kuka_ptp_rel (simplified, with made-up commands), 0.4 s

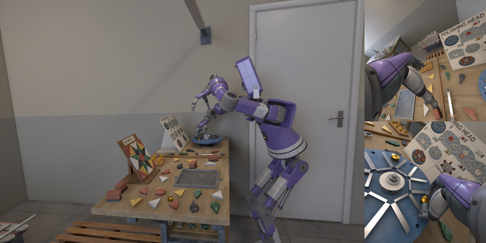R joints 89 108 -75 118 89 -37 4, 395 -445 73, 0 0 -100, 99 14 0, 10, tips 17 29 106, 18 64 108, 7 44 63, -10 42 56. L joints 133 4 -62 92 66 -115 77, 478 -79 343, 0 0 -100, -100 0 0, 96, tips 15 12 123, 21 -106 124, 4 -106 125, -13 -107 122. Torso joints 396. Base. Camera 821 1398 480, -13 -98 -15, -99 14 -5

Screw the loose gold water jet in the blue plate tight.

R: PTP_REL {A1 4.48, A2 -3.56, A3 -1.65, A4 9.92, A5 -31.90, A6 -21.91, A7 57.44}
R: GRIP(0.0)
R: SET_middle({middle_x 0.0, middle_y 1.0, middle_z -0.6})
R: SET_ring({ring_x 0.0, ring_y 1.0, ring_z -0.3})
L: PTP_REL {A1 0.16, A2 -0.04, A3 0.10, A4 -0.08, A5 0.04, A6 -0.08, A7 -0.05}
SET_torso({t1 -1.0})
